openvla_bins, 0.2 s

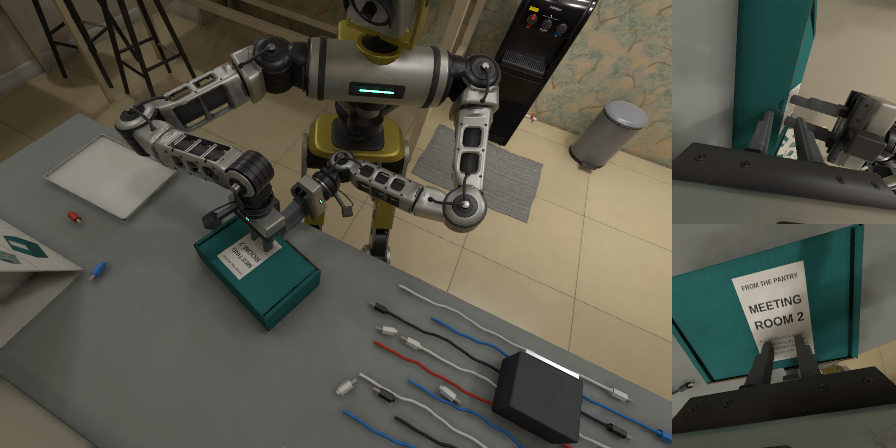R -160 35 739, -9 56 82, -73 -60 34, 30. L -125 8 767, -68 70 -23, -10 -40 -91, 30. Base. Camera 1579, 8 -55 -83

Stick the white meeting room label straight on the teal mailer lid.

131 125 131 128 128 128 69 128 128 128 128 128 128 70 128 128 128
